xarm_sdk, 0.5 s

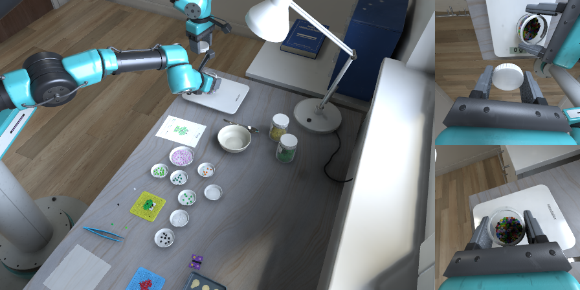R 757 409 816, 35 75 -56, 91 -42 0, 58. L 715 475 916, 1 0 -100, -49 -87 -1, 52. Camera 921 -550 1615, -9 63 -77, 99 15 1
right.set_servo_cartesian([757.4, 408.9, 816.5, 179.5, -55.7, 65.4])
right.set_gripper_position(522)
left.set_servo_cartesian([715.4, 475.2, 916.3, -179.6, -0.3, -29.4])
left.set_gripper_position(472)

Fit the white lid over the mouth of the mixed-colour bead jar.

right.set_servo_cartesian([758.0, 409.2, 801.2, 179.5, -55.8, 65.9])
right.set_gripper_position(443)
left.set_servo_cartesian([715.0, 475.4, 916.5, -179.7, -0.4, -29.1])
left.set_gripper_position(387)
